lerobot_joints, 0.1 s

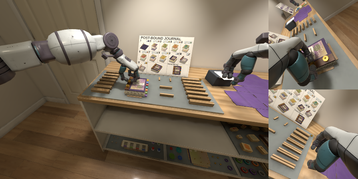R joints 150 70 -100 113 -104 71 -133, 741 -352 173, 0 0 -100, 100 0 0, 40, tips 22 28 153, 30 88 154, 6 88 154. L joints 132 46 -94 90 117 -64 -46, 795 144 60, 1 4 -100, -10 99 4, 4, tips 25 -40 133, 27 -73 135, 9 -56 79. Torso joints 269. Base. Camera 266 16 411, 78 15 -61, 18 -98 0
{"right_j1.pos": 149.8, "right_j2.pos": 69.9, "right_j3.pos": -99.9, "right_j4.pos": 113.5, "right_j5.pos": -104.2, "right_j6.pos": 71.0, "right_j7.pos": -133.4, "right_grip.pos": 33, "right_thumb_x.pos": 21.7, "right_thumb_y.pos": 27.6, "right_thumb_z.pos": 152.6, "right_index_x.pos": 30.1, "right_index_y.pos": 88.1, "right_index_z.pos": 154.2, "right_middle_x.pos": 6.3, "right_middle_y.pos": 87.6, "right_middle_z.pos": 154.3, "left_j1.pos": 131.6, "left_j2.pos": 46.0, "left_j3.pos": -93.5, "left_j4.pos": 89.7, "left_j5.pos": 117.1, "left_j6.pos": -64.0, "left_j7.pos": -46.3, "left_grip.pos": 4, "left_thumb_x.pos": 24.8, "left_thumb_y.pos": -39.7, "left_thumb_z.pos": 132.8, "left_index_x.pos": 26.8, "left_index_y.pos": -73.1, "left_index_z.pos": 135.1, "left_middle_x.pos": 8.9, "left_middle_y.pos": -55.6, "left_middle_z.pos": 79.5, "t1.pos": 269.3, "forward.pos": 0.0, "left.pos": 0.0, "turn_left.pos": 0.0}

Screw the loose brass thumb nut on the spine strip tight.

{"right_j1.pos": 149.8, "right_j2.pos": 69.9, "right_j3.pos": -99.9, "right_j4.pos": 113.4, "right_j5.pos": -104.2, "right_j6.pos": 71.0, "right_j7.pos": -133.4, "right_grip.pos": 34, "right_thumb_x.pos": 21.8, "right_thumb_y.pos": 27.7, "right_thumb_z.pos": 152.6, "right_index_x.pos": 30.1, "right_index_y.pos": 88.0, "right_index_z.pos": 154.2, "right_middle_x.pos": 6.3, "right_middle_y.pos": 87.7, "right_middle_z.pos": 154.3, "left_j1.pos": 131.5, "left_j2.pos": 45.9, "left_j3.pos": -93.5, "left_j4.pos": 89.5, "left_j5.pos": 117.3, "left_j6.pos": -64.1, "left_j7.pos": -46.2, "left_grip.pos": 0, "left_thumb_x.pos": 24.8, "left_thumb_y.pos": -43.2, "left_thumb_z.pos": 131.2, "left_index_x.pos": 27.8, "left_index_y.pos": -69.2, "left_index_z.pos": 133.6, "left_middle_x.pos": 8.9, "left_middle_y.pos": -55.6, "left_middle_z.pos": 78.9, "t1.pos": 269.3, "forward.pos": 0.2, "left.pos": -0.1, "turn_left.pos": 0.0}
